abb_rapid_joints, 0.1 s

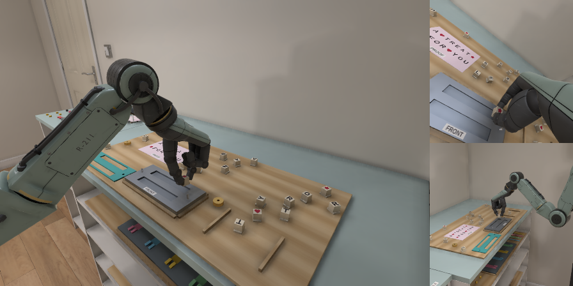R joints -41 10 119 4 -97 -8, 435 353 926, -4 -8 -100, 64 76 -8, 3, tips 19 41 149, 21 72 150, 8 53 84, -13 49 74. Torso joints 656. Base. Camera 558 -117 1220, -9 91 -40, 100 10 -1
MoveAbsJ [-41.3,10.5,119.0,3.8,-97.4,-7.5], vmax, fine, tool0;
g_MoveTo 2.7;
Set_thumb [19.4,40.6,148.8];
Set_index [21.1,72.0,150.4];
Set_middle [7.8,52.7,84.0];
Set_ring [-13.1,49.2,74.2];
Set_torso [655.8];
Set_base [0.0,0.0,0.0];

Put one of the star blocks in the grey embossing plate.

MoveAbsJ [-41.6,9.6,118.1,3.9,-95.5,-7.2], vmax, fine, tool0;
g_MoveTo 0.0;
Set_thumb [20.3,44.4,148.0];
Set_index [21.4,68.8,149.5];
Set_middle [7.8,52.7,84.1];
Set_ring [-13.1,49.2,74.1];
Set_base [-0.1,0.0,0.0];
